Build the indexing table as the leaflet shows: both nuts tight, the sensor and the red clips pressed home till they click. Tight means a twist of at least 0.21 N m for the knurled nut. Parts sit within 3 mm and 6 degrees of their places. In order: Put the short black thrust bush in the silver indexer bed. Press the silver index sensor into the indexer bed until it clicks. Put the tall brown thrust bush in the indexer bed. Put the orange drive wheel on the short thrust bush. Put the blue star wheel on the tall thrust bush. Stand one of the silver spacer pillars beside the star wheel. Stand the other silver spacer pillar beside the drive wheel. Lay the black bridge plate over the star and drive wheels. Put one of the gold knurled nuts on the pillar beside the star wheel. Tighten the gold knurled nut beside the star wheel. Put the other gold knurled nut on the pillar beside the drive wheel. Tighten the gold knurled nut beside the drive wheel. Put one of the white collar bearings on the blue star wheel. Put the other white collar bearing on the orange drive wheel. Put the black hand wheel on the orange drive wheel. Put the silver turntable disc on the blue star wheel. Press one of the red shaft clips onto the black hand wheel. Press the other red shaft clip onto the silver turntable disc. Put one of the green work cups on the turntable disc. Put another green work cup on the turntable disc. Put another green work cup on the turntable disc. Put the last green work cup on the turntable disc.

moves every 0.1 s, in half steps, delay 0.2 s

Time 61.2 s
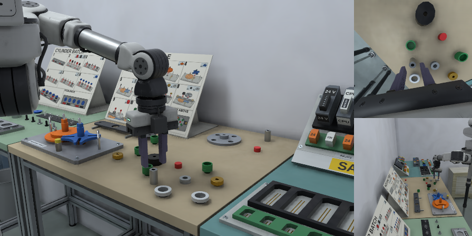C515 R484582440501600499587500549036e405499478

R499500503
hold
R498500501
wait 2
R500510500
R499522498
R499532498
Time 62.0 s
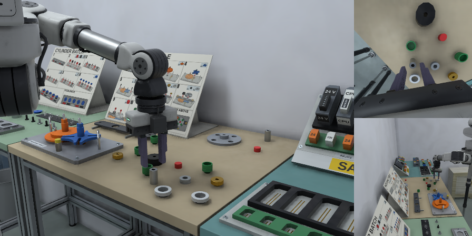C515 R484582440501600499587499549036e405499478

R500534500
R500528500
R500520500
hold
hold
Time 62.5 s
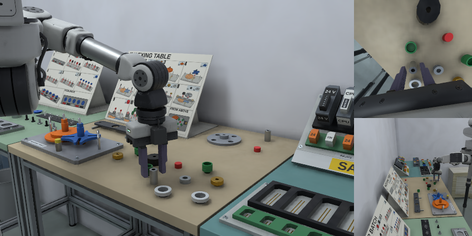C515 R484589440501600499587500549036e407503479

hold
R500500500500500500474
hold
hold
hold
hold
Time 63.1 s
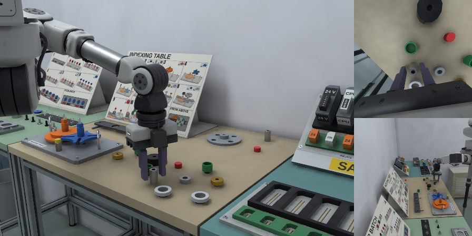C515 R484590440501600499587500549032e407503480

hold
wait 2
R496484505
R490468510
R469458526
R445456542
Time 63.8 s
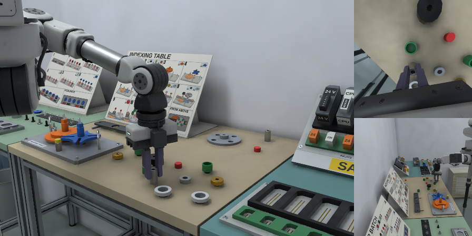C515 R484590440501600499587500549018e406503479

R429458557
R421462564
R419468565
R419472568
R419472569
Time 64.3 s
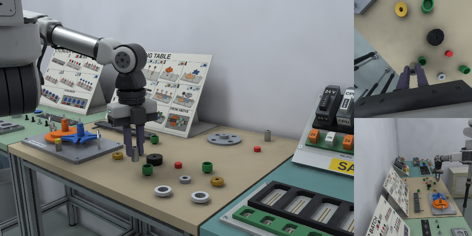C515 R470579451502600499587499549018e383497469

R422472570
R427472574
R432472581
R445474587
R460476588
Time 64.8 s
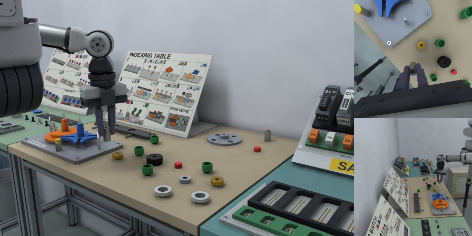C515 R450571470502600500587499549018e362498452

R474490581
R485504568
R493516545501500502500
R498520522
R501514506
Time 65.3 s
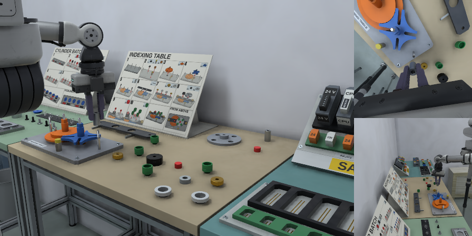C515 R441567490501600500587499549018e360500450

R500506500
hold
hold
R500500500
R500504500
R498508501
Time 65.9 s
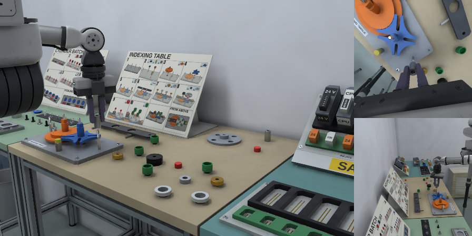C515 R441570493501600500587499549018e360501452

R500510500
R500510500
R500508500
R500508500
R500508500
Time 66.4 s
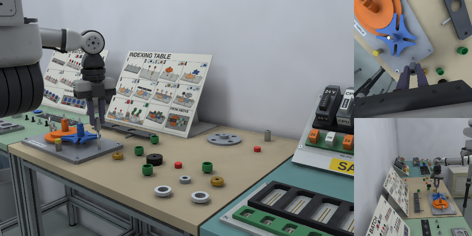C515 R440572493501600500587499549018e360502452

R500508500
R500506500
hold
hold
hold
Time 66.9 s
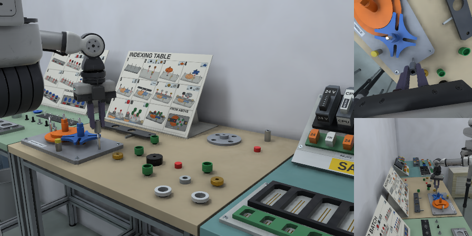C515 R440574493501600500587499549018e360503452

R500516500
R500534500
R500550500
R500556500
R500546500
R500532500500500500511
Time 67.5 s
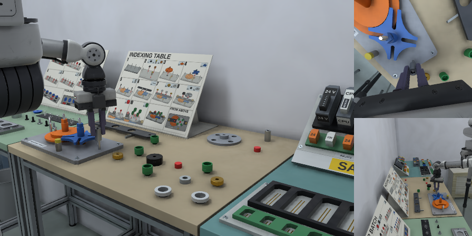C515 R440581493501600500587499549018e360506453

R500514500
R500506500
hold
hold
hold
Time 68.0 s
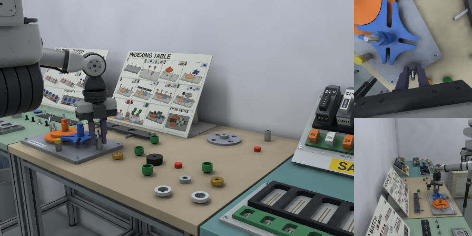C515 R441587493501600500587499549027e360509455

R500496500
R500480500
R503460501500498500500
R512434500500494500500
R530422500499486498507
R566440500496478497500
